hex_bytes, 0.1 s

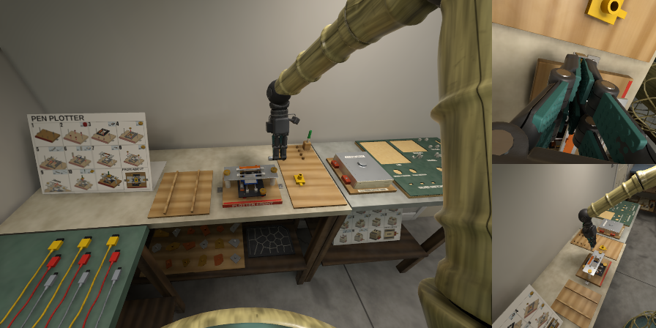R 134 438 604, 7 96 -28, 8 -29 -95, 2. Base. Head -3 39. Camera 550, 0 63 78, 100 0 0

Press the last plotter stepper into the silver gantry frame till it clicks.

6BB8677D7800800800FFF800800800800800
